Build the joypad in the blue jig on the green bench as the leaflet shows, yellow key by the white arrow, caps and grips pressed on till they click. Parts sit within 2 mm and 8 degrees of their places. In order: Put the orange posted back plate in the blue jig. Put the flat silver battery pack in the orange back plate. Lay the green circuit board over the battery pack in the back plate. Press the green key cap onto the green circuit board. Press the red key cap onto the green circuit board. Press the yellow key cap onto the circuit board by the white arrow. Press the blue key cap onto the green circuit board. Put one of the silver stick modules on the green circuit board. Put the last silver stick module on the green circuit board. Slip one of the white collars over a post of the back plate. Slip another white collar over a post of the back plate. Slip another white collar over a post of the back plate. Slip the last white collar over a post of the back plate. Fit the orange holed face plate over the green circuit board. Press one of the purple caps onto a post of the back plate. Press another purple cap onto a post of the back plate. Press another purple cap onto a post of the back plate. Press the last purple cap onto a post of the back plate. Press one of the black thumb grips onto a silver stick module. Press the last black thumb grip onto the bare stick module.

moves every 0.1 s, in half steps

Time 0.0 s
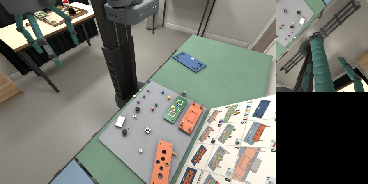C551 R428560344501600501439501421128e457464389

hold
B500496500
B500487500
B500474500
B500461500
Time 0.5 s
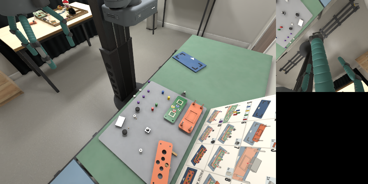C551 R425559340500600500439500421128e454464385

B500450500
B500443500
B500438500
B500436500
B500437500
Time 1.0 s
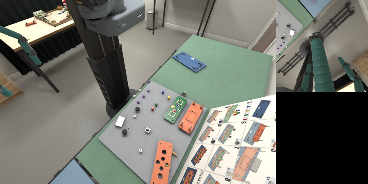C551 R404560312501600500439501421128e435464361

B500442500
B500450500
B500459500
B500471500
B500484500
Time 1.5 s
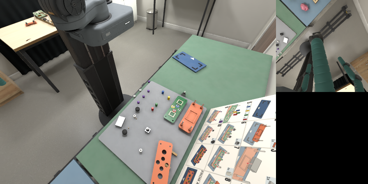C551 R390560295501600501439501421128e420464340

hold
hold
hold
hold
hold
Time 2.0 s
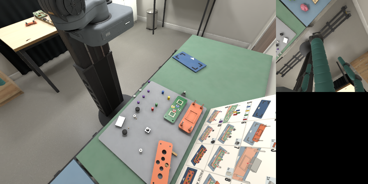C551 R390560294501600500439501421128e419464340

hold
hold
hold
R500506500
R500518500e500516500
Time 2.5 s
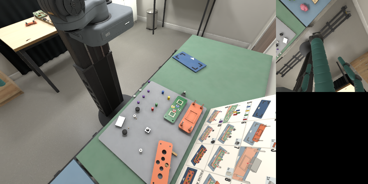C551 R389561294501600500439501421128e419464339

R500530500e500532500
R500540500e500542500
R500548500e499544497
R500552500e499544497
R500548500e500542500
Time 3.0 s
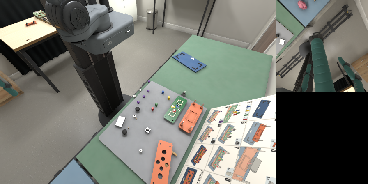C551 R389572294501600501439501421128e419475339

R500542500e500542500
R500540500e500542500
R500540500e500542500
R500542500e500542500
R500540500e500542500
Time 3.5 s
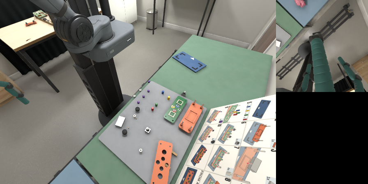C551 R389584294501600501439501421128e419486339

R500542500e500542500
R500540500e500542500
R500542500e500542500
R500540500e500542500
R500540500e500542500
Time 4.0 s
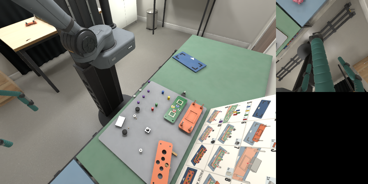C551 R389596294501600501439501421128e419497339

R500532500e501540503
R500522500e503532503
hold
hold
hold
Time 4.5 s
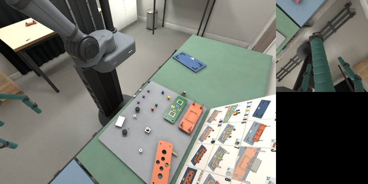C551 R389599294501600501439501421128e419504340

hold
hold
R521494503500506500500
R543488507500512500471
R574492512500522500500
R597502514500528500500
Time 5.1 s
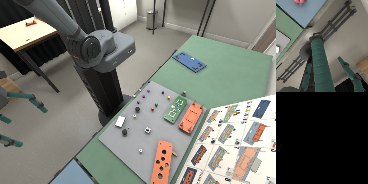C551 R398598296501600500432501427123e426501342

R607508516500532500500
R609510517500532500500
R609512517501532498500
R607512516503532499500
R607512516503532499500
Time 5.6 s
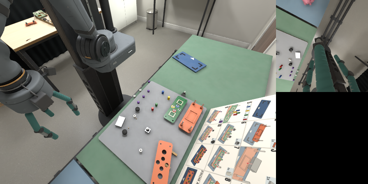C551 R427600300500600500413500451099e444498349

R610512515501532498500
R611510518501532498500
R609510517500532500500
R609512517500532500500
R610512515499532497500
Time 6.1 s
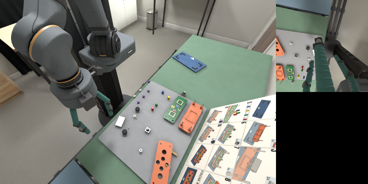C551 R456604305499600500402500479099e461498354

R607512516499532497500
R607512516499532497500
R611512518501532498500
R610510515501532498500
R607510516499532497500
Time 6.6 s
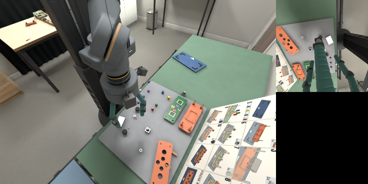C551 R485607310500600501400500509099e476499356

R609512517499534497500
R609512517498532499500
R609512517498532499500
R609512517499532497500
R607510516499532497500
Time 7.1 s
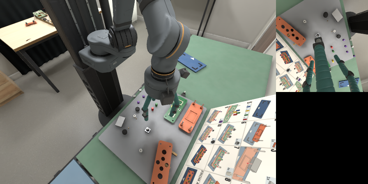C551 R515610314499600500408499539099e492502357

R607510516499532497500
R607512516499530497500
R605512515499524497500
R599510515501516498500
R583512512499508497500
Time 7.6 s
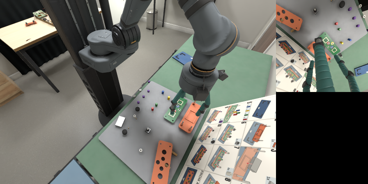C551 R543613319499600501420499560099e509510356

R566514510
R548516507
R533516504
R519520502
R509520500
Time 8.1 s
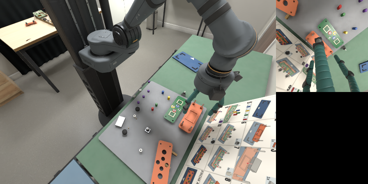C551 R555617321500600500421500561099e517515356

R502514501
hold
R500500500500500500500
hold
hold
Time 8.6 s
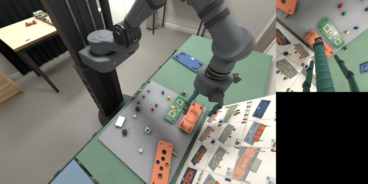C551 R555619321500600500421500561099e518516356

R489512504
R480524506
R485538504
R496546500
R500550500
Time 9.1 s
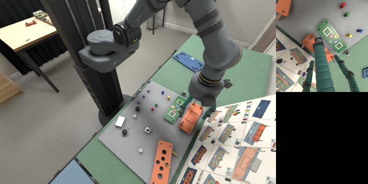C551 R552628321500600500421500561099e519517354

R500546500
R497536501
R500524500
R500512500
hold
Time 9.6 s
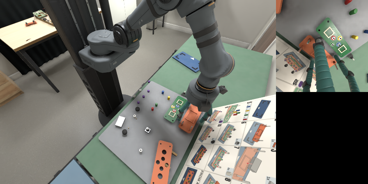C551 R552635322500600500421500561099e521521352

hold
R500500500501500498472
hold
hold
hold
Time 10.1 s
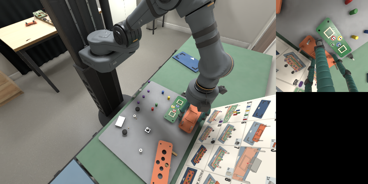C551 R552635322501600500421501561085e521521352

hold
hold
hold
hold
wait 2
R500476500
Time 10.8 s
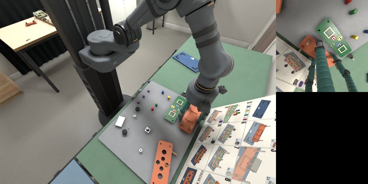C551 R552635322501600500421501561081e521521352

R502452505500498500500
R505448531500488500500
R513460559499476502500
R520478580499468502500
R523492588502466501500
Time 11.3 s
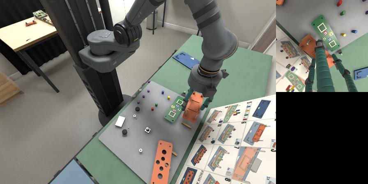C551 R555625332501600499412501548081e519514362

R521502589502464501500
R519504588500464500500
R521502589500464500500
R521502589502464501500
R522502587503464499500
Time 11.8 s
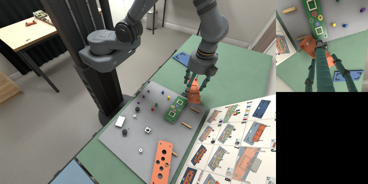C551 R560625354501600500402501519081e523511376

R521504589501466498500
R521502589500466500500
R521502589500464500500
R522502587501464498500
R520502586501464498500
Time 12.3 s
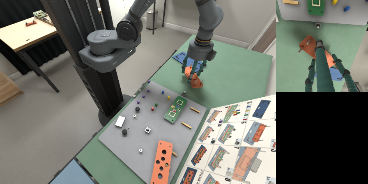C551 R566627380501600500402501483081e526510390

R519502588500464500500
R521504589500464500500
R521504589501464498500
R521502589501466498500
R521502589501472498500
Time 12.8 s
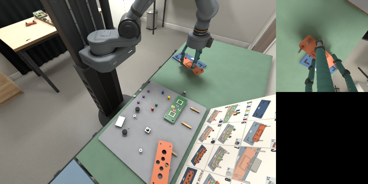C551 R571627403502600500413502451081e529511404

R521502589502478501500
R520506582502488501500
R516508571
R512512554501500498500
R509514537
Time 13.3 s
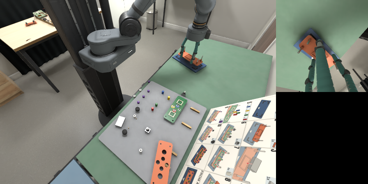C551 R575629424501600501418501443081e533515417

R506518520
R502520510
R501514503
R500504500
hold
hold
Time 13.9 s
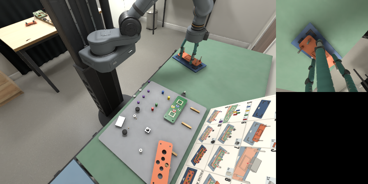C551 R576633427502600501418502443081e535517419

hold
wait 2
R498508495
R496514489
R495512491
hold
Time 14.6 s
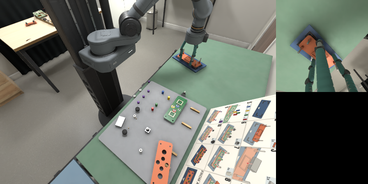C551 R576635425502600501418502443081e535518418

R500500500
hold
R500500500
hold
hold
R500500500503500499500
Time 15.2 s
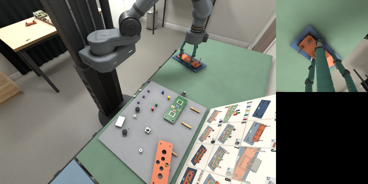C551 R576635425502600501418502443081e536518418

R502504501504502495500
R503506499504502495500
R501504498
R498504499
R495504502
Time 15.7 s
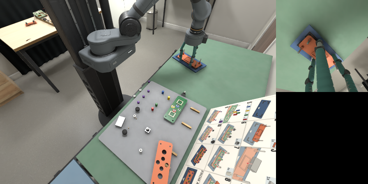C551 R576636425505600503418505443081e535517417

R493504501501500503500
R497504501499500506500
R500504500498500508500
R500506500
hold
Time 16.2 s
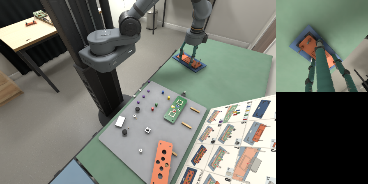C551 R576637425502600500418502443081e536518418

hold
R500504500503500503500
R499500502505500504500
R499498502506500505500
hold
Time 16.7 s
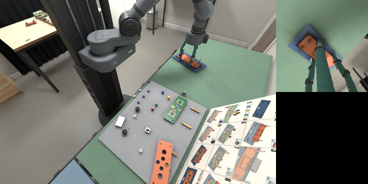C551 R576636425499600503418501443081e537519417

R500502500
hold
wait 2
R501502498
hold
R503502499
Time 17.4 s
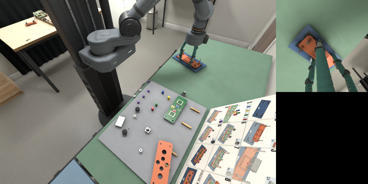C551 R576637425500600503418501443081e537519417

hold
R500504500
hold
hold
hold
R500500500503500499500
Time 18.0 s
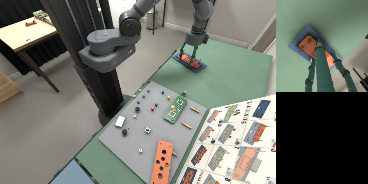C551 R576637425500600502418501443081e537519418

R500496500504500495500
R501496498503500495500
R503500499502500496500
R500502500
R497502501
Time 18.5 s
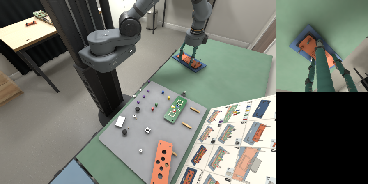C551 R576637425503600504418505443081e536518417

R496502500499500502500
R497502501497500505500
R500502500497500507500
hold
R500502500502502501500
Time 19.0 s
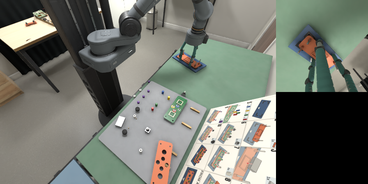C551 R576637425500600502418501443081e537519418

R500502500502500501500
hold
hold
hold
R500500500
R500496500500500500500
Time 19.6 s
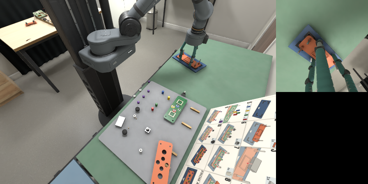C551 R576637425500600502418501443081e537519418

hold
R497500501
R499502502
hold
R501500498500500500500
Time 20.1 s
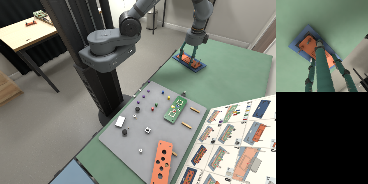C551 R576637425500600502418501443081e537519418

hold
R501500498
R502500501
R502502501
R500502500500502500500
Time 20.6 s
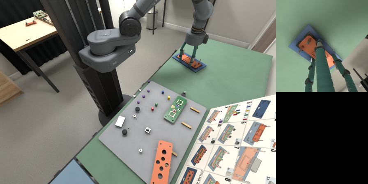C551 R576637425500600502418501443081e537519418

hold
R498502499500500500500
hold
hold
R500502500500500500512
hold
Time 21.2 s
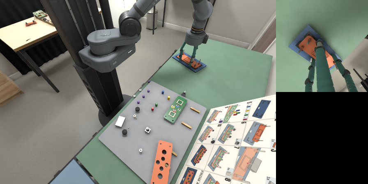C551 R576637425500600501418501443083e537519418

hold
hold
hold
hold
R499478497
R491456491
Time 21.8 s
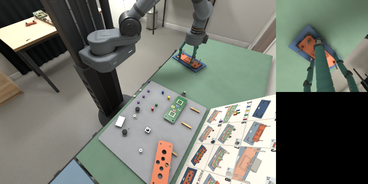C551 R576636425500600502418501443093e536518418

R469454468500504500500
R445468444500510500464
R431484426500514500500
R424494421499514502500
R420500419499512502500
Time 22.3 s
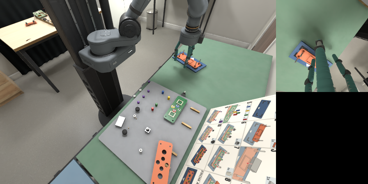C551 R561628410501600502413502451080e524508408

R422500420499512502500
R420500419499514502500
R425498424498512504500
R443500443498508504500
R461500460499506502500
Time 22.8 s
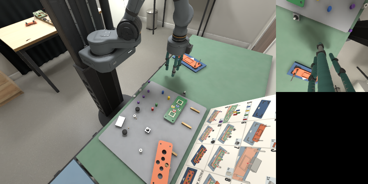C551 R542628390501600501408502460057e513502395

R471500471499506502500
R473500472499504502500
R472500470499504502500e489500499
R463500461499506502500e484500506
R448500450497510501500e474500499
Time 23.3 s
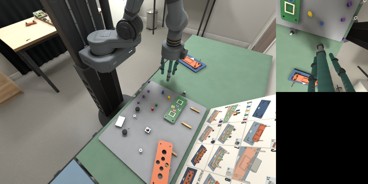C551 R534628382501600502407502464057e509501392

R433498434497510501500e468500488
R425498424499512502500e464500477
R422498420498512504500e464502468
R420500419497512503500e464504464
R419500418497510503500e464506464
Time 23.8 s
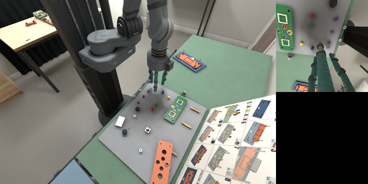C551 R515628362502600501403502475057e499501385

R418500420e464508464
R419498418e464512459
R419498418e464514459
R419498418e464516455
R419500418e463514446
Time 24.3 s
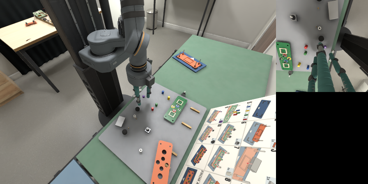C551 R494627341502600501403502477057e489504373

R419500418e461510440
R422498420
R428500427
R440502439
R450506451
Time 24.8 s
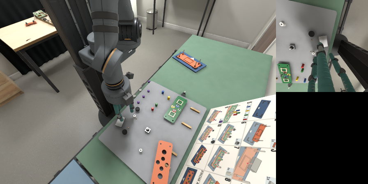C551 R474627321501600501403502477057e478508357

R464510464
R475514473
R485518484
R493518492
R498512499
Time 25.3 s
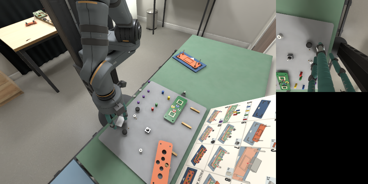C551 R468631315501600501403501477057e474511350

hold
hold
hold
hold
R506510501500504500500
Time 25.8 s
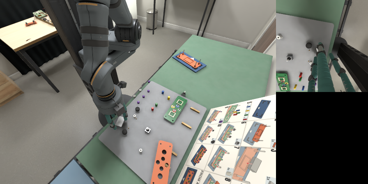C551 R468632315501600500403501477057e474511350

R510520502500508500500
R508522502
R503516499
R500508500
hold
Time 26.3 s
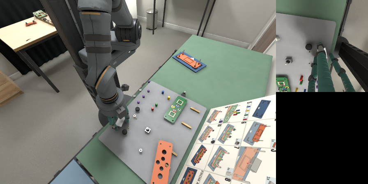C551 R469636315501600500402501480057e475514348

hold
R500500500500500500474
hold
hold
hold
hold
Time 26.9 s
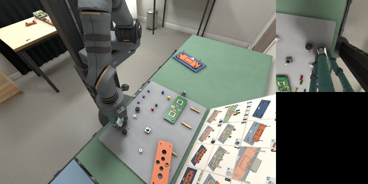C551 R469636315501600500402501480041e475514348

hold
hold
hold
hold
hold
R504476502
